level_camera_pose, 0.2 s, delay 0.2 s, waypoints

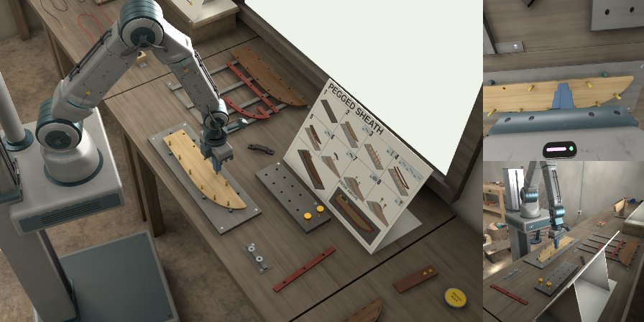R -83 1339 1156, 0 100 0, 56 1 -83, 0. Base. Camera 2190, -1 75 66, 100 1 0
R479835539500600500556501417000 B500500500

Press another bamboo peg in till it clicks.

R479835539500600500555500416000 B500500501
